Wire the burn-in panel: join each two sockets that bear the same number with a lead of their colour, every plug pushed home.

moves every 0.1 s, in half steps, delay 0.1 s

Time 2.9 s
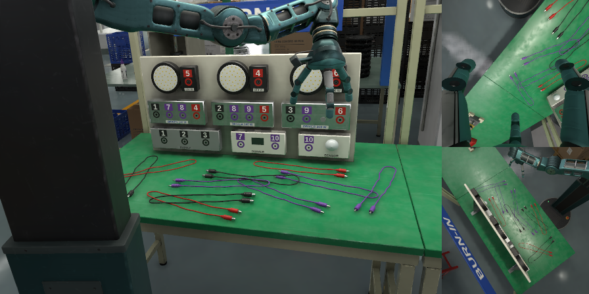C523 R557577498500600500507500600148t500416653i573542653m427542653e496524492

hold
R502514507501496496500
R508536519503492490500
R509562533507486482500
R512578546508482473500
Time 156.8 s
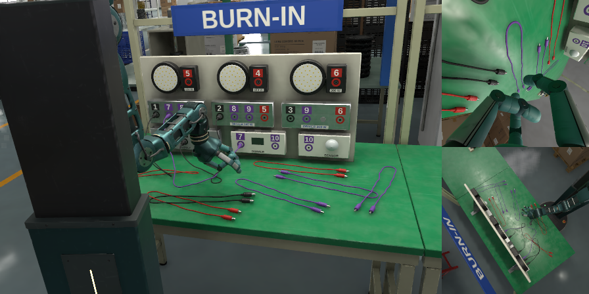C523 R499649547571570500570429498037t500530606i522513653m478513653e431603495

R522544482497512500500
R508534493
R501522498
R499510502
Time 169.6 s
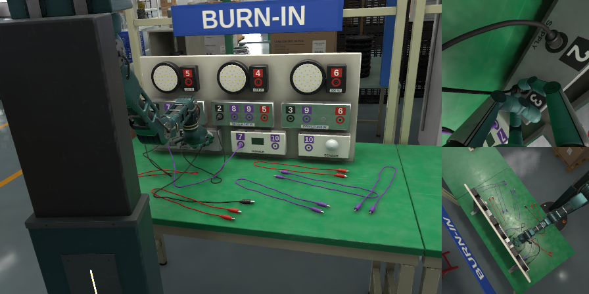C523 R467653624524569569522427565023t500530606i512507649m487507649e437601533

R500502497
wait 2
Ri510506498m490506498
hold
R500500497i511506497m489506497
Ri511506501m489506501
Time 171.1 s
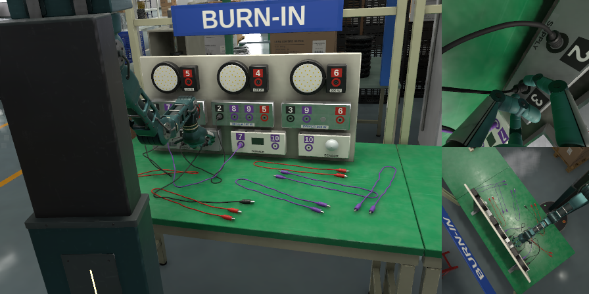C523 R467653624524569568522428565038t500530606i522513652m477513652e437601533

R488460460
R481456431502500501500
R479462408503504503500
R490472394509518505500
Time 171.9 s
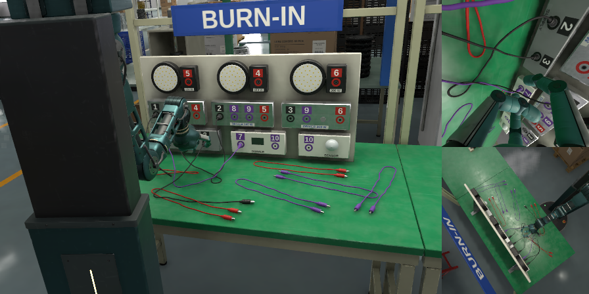C523 R467641588541560569543421543038t500530606i522513652m478513652e428617499

R534490397530552501500
R536490398530552498500
R540490399529552495500
R546488404525552492500
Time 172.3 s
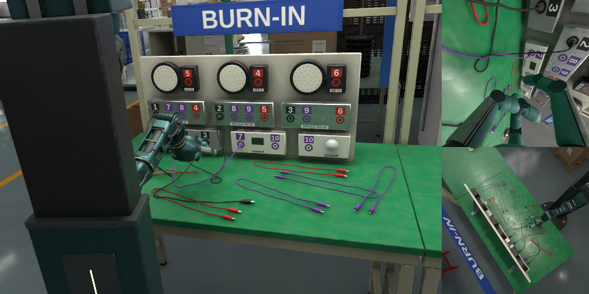C523 R476639566566545560552415506038t500530606i522513652m478513652e418619477

R554486410519552492500
R568484424509548495500
R581484437500546500500
R594480453492544507500
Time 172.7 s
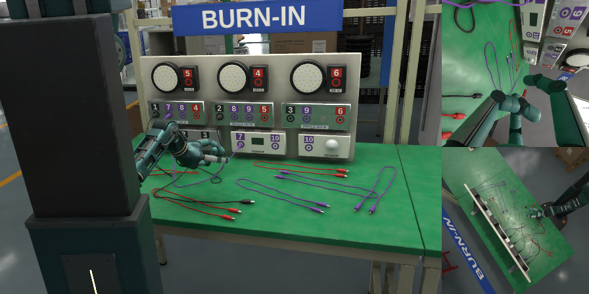C523 R490635548585538536547414481038t500530606i522513652m478513652e414619473

R601480463487544510500
R606478470486542514500
R606478470486540517500
R605478469486538517500
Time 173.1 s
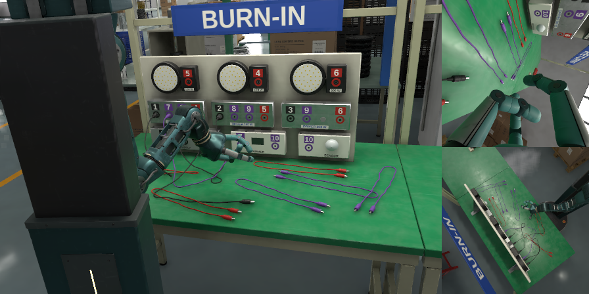C523 R513631540587549505549416475038t500530606i522513652m478513652e429618491

R605478469488538518500
R605478469491538518500
R606478470491538518500
R606480470492536519500
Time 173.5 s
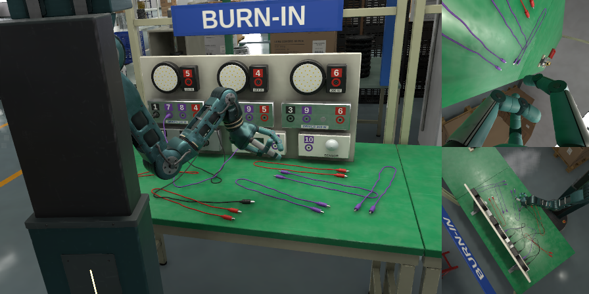C523 R532627533579558481551420468038t500530606i522513652m478513652e446613502

R606478470494534521500
R598480471495532519500
R588482473496530517500
R574486478499524514500
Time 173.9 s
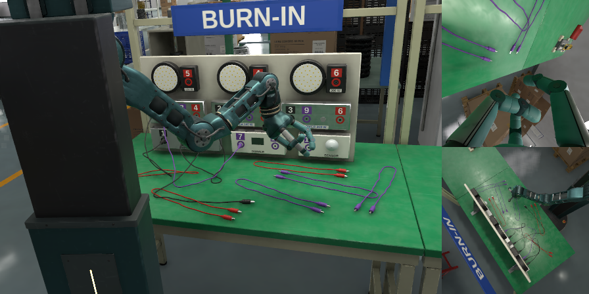C523 R556623525560568458553427458038t500530606i522513652m478513652e475593512

R556488481500518510500
R529494490499510507500
R508498496500502503500
hold
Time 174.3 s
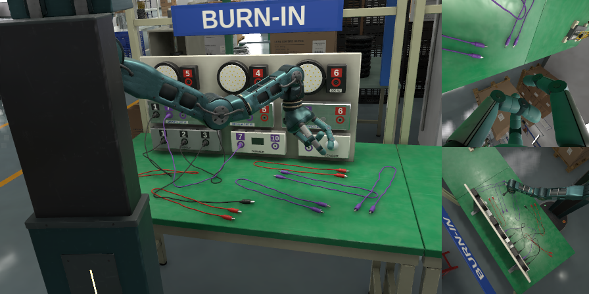C523 R563621523553571453553429453038t500530606i522513652m478513652e484582513

hold
R499500502
hold
hold
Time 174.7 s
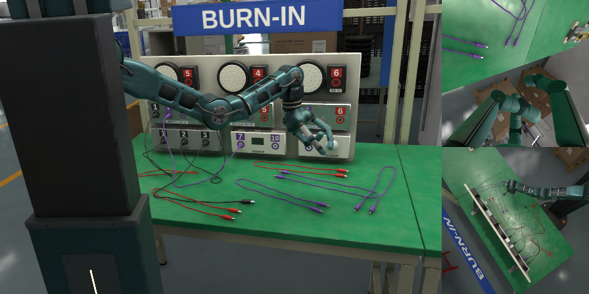C523 R563621523553571453553429453038t500530606i522513652m478513652e484583513

R499502502
hold
hold
hold
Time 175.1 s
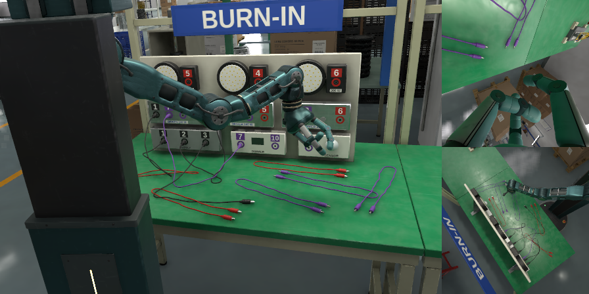C523 R563622523553571453553429453038t500530606i522513652m478513652e484583513

hold
R500504500
R500514500e500514500
R500530500e500530500
R500544500e500542500
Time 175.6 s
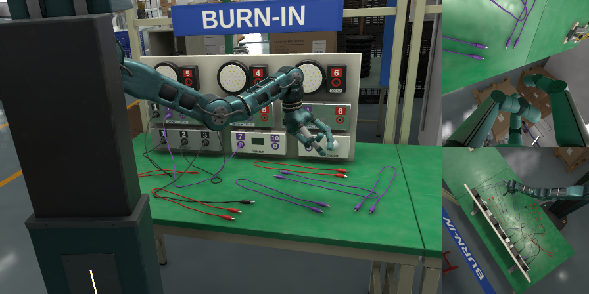C523 R563623523553571453553429453038t500530606i522513652m478513652e484584513

R500552500e498546499
R500550500e500544500
R500542500e500542500
R500540500e500542500
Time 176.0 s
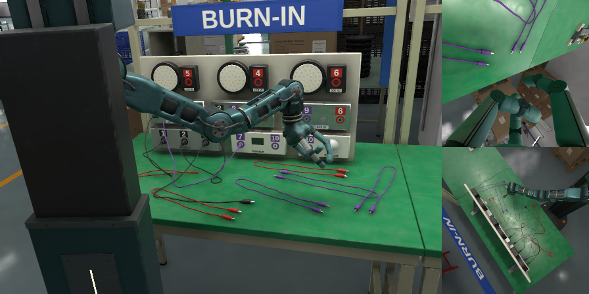C523 R563635523553571453553429453038t500530606i522513652m478513652e484595513

R500540500e500542500
R500540500e500542500
R500542500e500542500
R500538500e500542500
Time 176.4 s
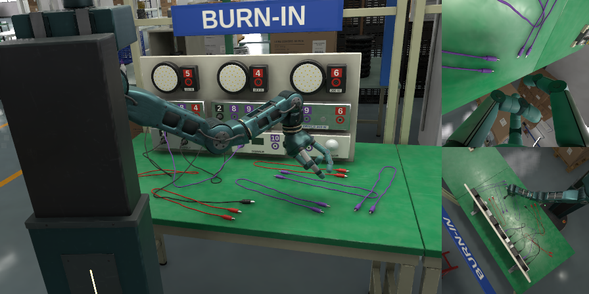C523 R563642523553571453553429453038t500530606i522513652m478513652e484602513

R500526500e502538501
R500510500
hold
hold
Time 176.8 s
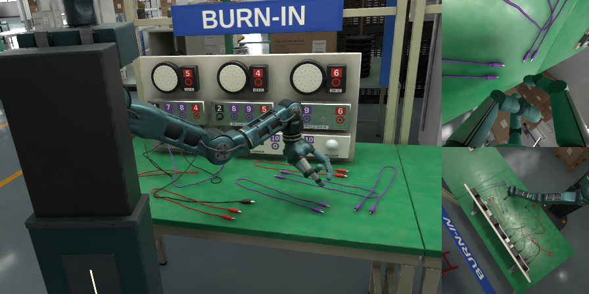C523 R563648523553571453553429453038t500530606i522513652m478513652e484609513

hold
hold
R499516502
R499532502
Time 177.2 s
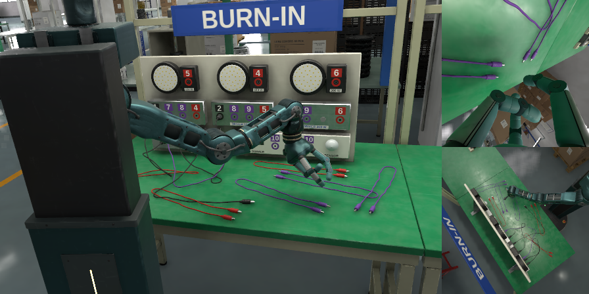C523 R563648523553571453553429453038t500530606i522513652m478513652e484609513

R498538499
R500532500
R500524500
R500514500
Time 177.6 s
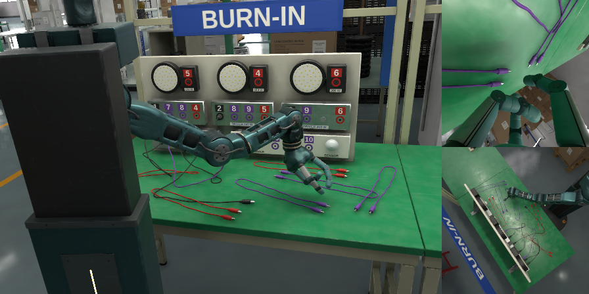C523 R563655523553571453553429453038t500530606i522513652m478513652e483610513

hold
hold
hold
hold
hold
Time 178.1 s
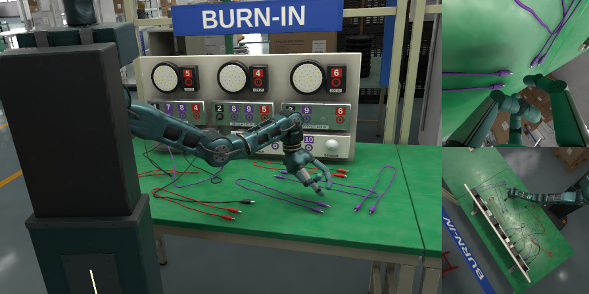C523 R563656523553571453553429453038t500530606i522513652m478513652e483611513

hold
R494512501500494500500
R492526501500490500500
R492538501500488500500
R493540499500490500500
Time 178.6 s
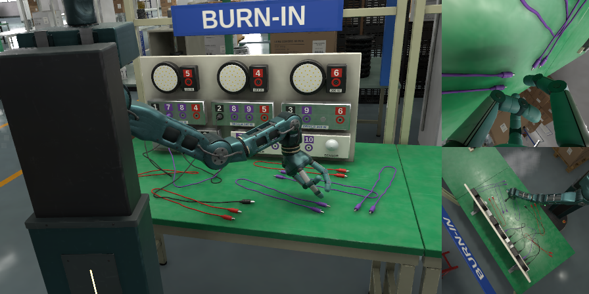C523 R562660523555571456555429456038t500530606i522513652m478513652e481614512

R494538501500492500500
R497530500
R499518502
R500512500
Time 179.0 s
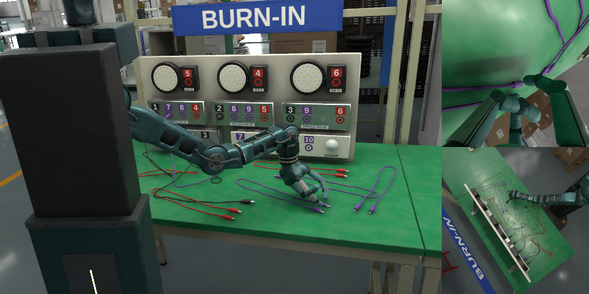C523 R561667523557571458557429458038t500530606i522513652m478513652e479616511

hold
hold
hold
hold
hold
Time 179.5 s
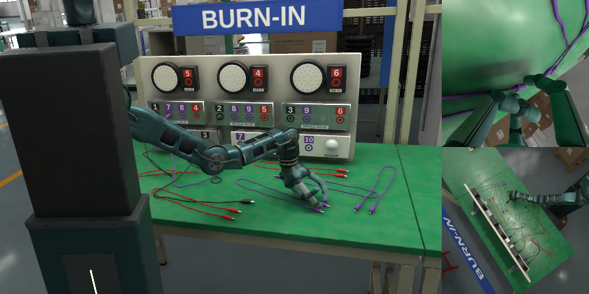C523 R561668523557571458557429458038t500530606i522513652m478513652e479616511

hold
Ri486492499m513492500
Ri478487488m522487488
Ri478487487m522487487
Ri479488484m521488485
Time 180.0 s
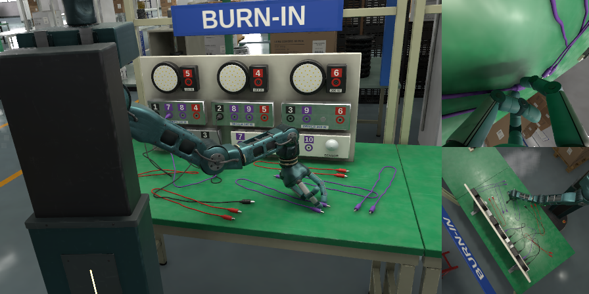C523 R561668523557571458557429458021t500530606i510506649m488507650e479616511

Ri480488484m521488485
hold
hold
Rm521488485
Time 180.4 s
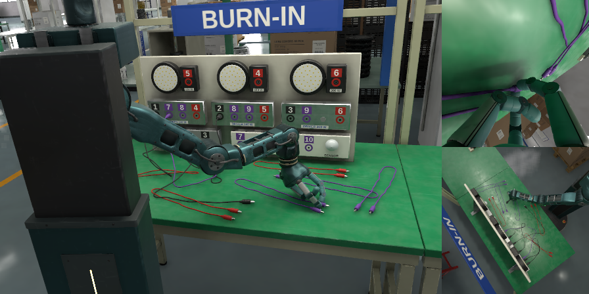C523 R561668523557571458557429458021t500530606i510506648m488507649e479616511

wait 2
R498488499
R498474499
R500450500
R500438500
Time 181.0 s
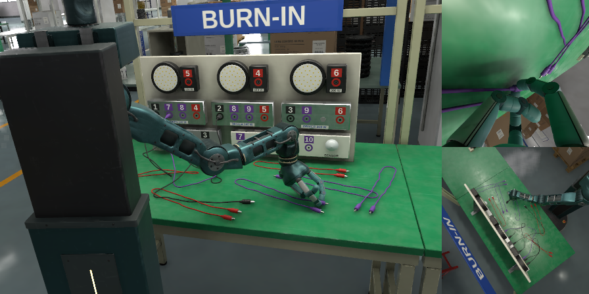C523 R561666523557571458557429458021t500530606i510506648m488507649e479616511

R500454500
hold
hold
R502500501
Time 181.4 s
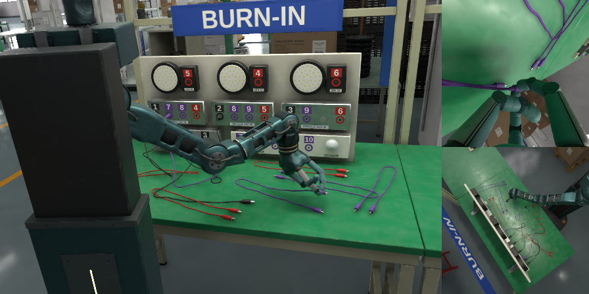C523 R561657523557571459557429458020t500530606i510506648m488507649e480615511

hold
hold
R500494500e498494499
R500484500e498484499
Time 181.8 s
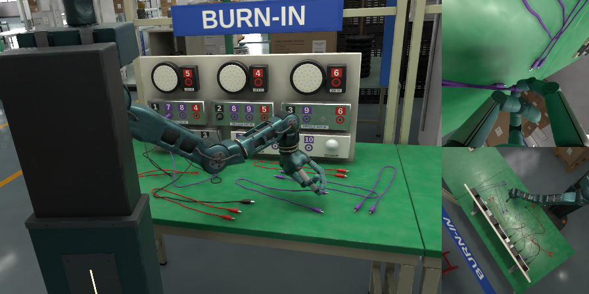C523 R561657523557571458557429458021t500530606i510506648m488507649e480615511

R500470500e498472499
R498460499e500464500
R498450499e500458500
R500448500e500456500
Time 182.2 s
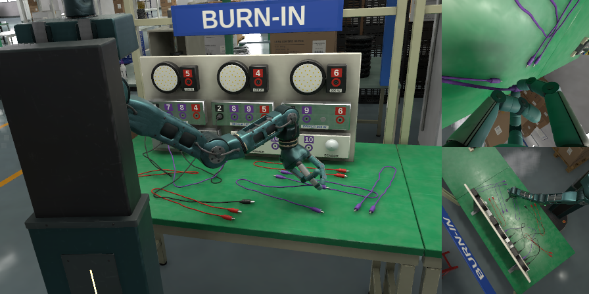C523 R561650523557571458557429458020t500530606i510506648m488507649e480607511

R500454500e500458500
R500462500e500460500
R500462500e500460500
R500462500e500460500
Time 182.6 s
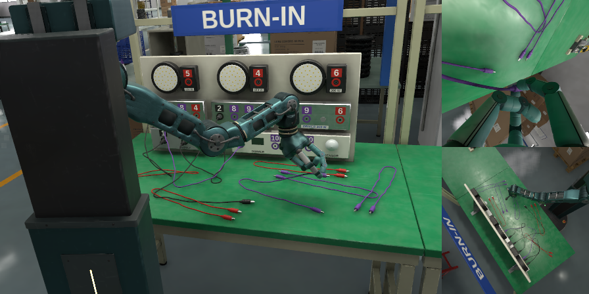C523 R561640523557571458557429458020t500530606i510506648m488507649e480598511

R500460500e500460500
R500462500e498462499
R500462500e498462499
R500460500e498462499
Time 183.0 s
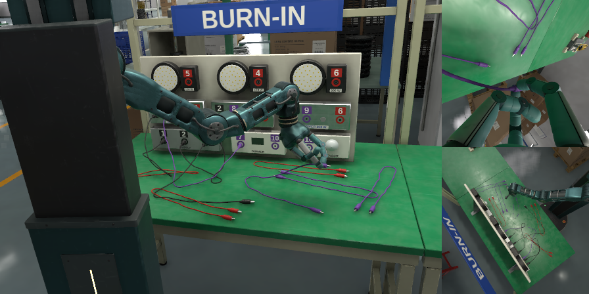C523 R561633523557571458557429458021t500530606i510506648m488507649e480592511

R500462500e498462499
R500462500e498462499
R500462500e498462499
R497460500e498462499
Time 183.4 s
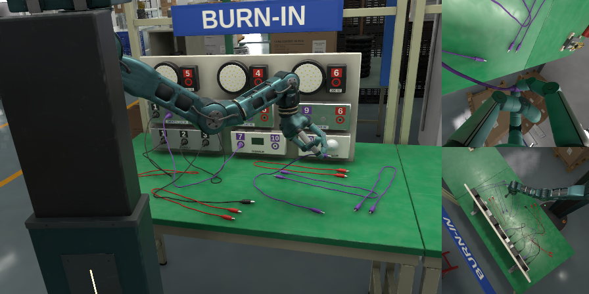C523 R561625523557571458557429458020t500530606i510506648m488507649e480584511

R497460500e498460499
R500458500e500458500
R500462500e500460500
R500470500e498462499
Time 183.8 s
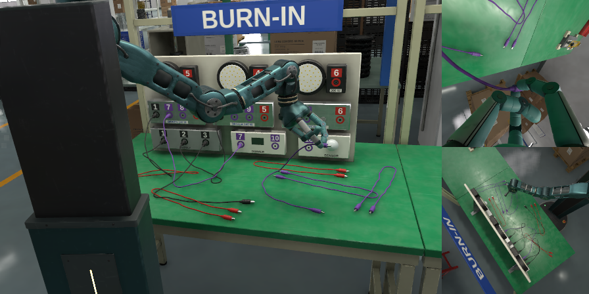C523 R561616523557571458557429458020t500530606i510506648m488507649e480575511

R500484500e498474499
Re498490499
hold
hold
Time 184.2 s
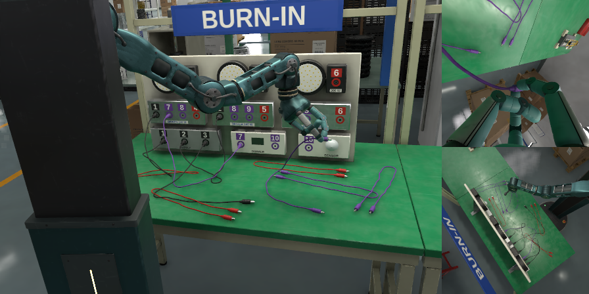C523 R561612523557571458557429458020t500530606i510506648m488507649e480570511

hold
R485488519497486495500
R467478538494470488500
R451470558494458482500
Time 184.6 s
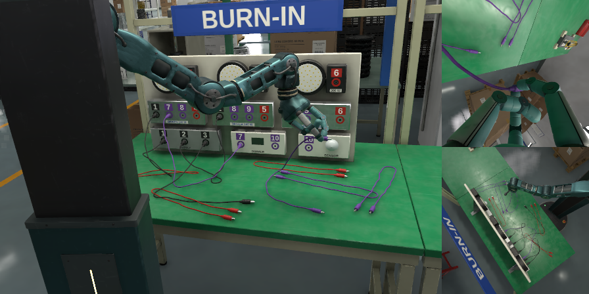C523 R560611524560570460558428461020t500530606i510506648m488507649e478571511

R443464567493450479500
R440460572495446478500
R442462572497444475500
R445462571500444474500
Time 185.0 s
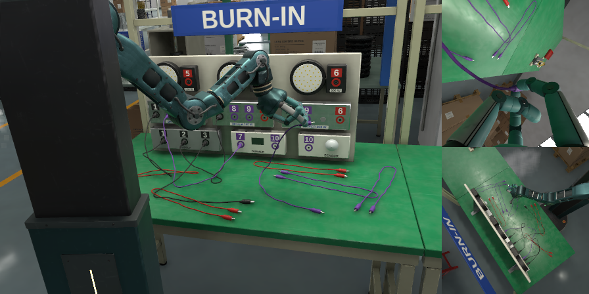C523 R548603541581556486555417488020t500530606i510506648m488507649e461585512

R447462570502444476500
R447460570503446477500
R447464573505446478500
R444472573505444484500
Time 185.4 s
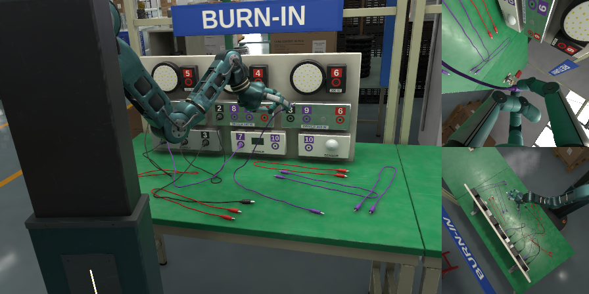C523 R537594557588541522541409506020t500530606i510506648m488507649e450591509

R441484573502444488500
R435504571493448497500
R432526566480454502500
R431542560471460507500
